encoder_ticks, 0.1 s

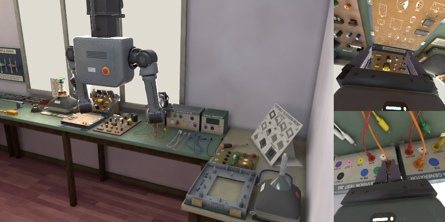R joints -4 11 -19 104 8 -67 15, 502 -190 110, 53 -1 -85, 2 100 0, 12. L joints -5 -10 33 124 53 -100 -87, 337 439 184, 39 -1 -92, 2 100 0, 94. Torso joints 529. Base. Camera -1500 -1006 887, 87 36 -33, 38 -92 0
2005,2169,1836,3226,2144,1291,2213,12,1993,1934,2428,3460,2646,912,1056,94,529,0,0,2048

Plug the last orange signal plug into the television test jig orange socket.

2017,2162,1842,3212,2138,1295,2212,0,1994,1935,2429,3460,2646,912,1056,94,529,0,0,2048
